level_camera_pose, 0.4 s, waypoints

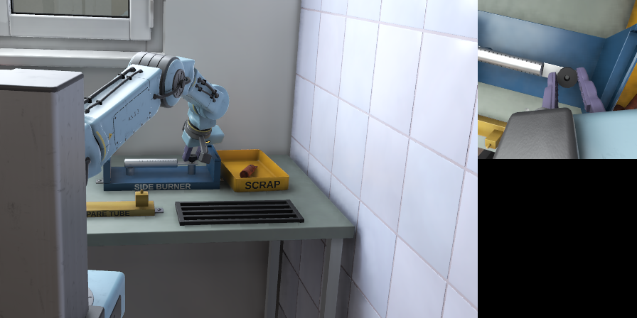R -114 455 1572, -28 87 41, 83 -1 56, 27. Base. Camera 527, 1 28 96, 100 -5 0
R472614643472587541583499556027 B500500500

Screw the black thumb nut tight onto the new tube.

R471614643479587545590499544014
